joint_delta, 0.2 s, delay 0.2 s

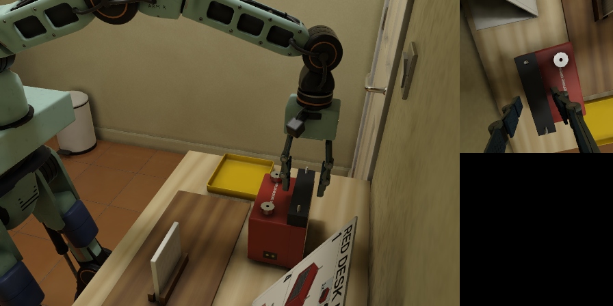R joints 0 63 15 49 -14 70 -78, 700 75 169, 0 0 -100, -100 -1 0, 58. Torso joints 427. Base. Camera 745 -616 660, -24 81 -53, 96 29 0

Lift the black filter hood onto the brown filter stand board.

R499517499501497482496500 B500500500
